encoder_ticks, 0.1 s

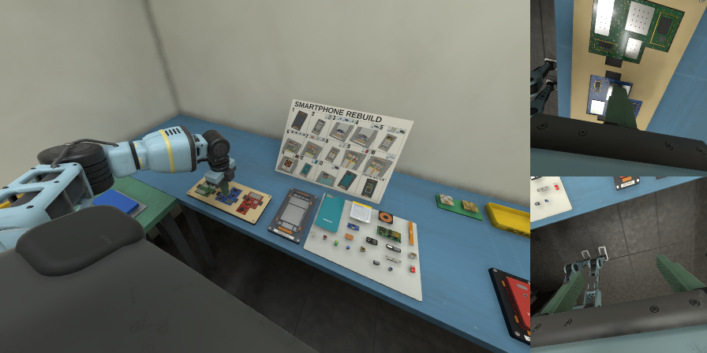R joints 21 117 14 124 120 -86 36, 333 -385 1141, 0 0 -100, 0 -100 0, 110. L joints 87 57 -81 84 79 -78 118, 515 408 846, 0 0 -100, 100 3 0, 0. Torso joints 458. Base. Head 29 43. Camera 152 38 1380, 64 35 -68, 48 -88 0
2289,3380,2204,3463,3416,1068,2462,110,3034,2702,1132,3003,2943,1158,3393,0,458,0,0,2048,2373,2537

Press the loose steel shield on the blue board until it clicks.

2293,3381,2205,3463,3418,1065,2462,110,3039,2706,1136,3012,2946,1146,3396,0,457,0,0,2048,2373,2537
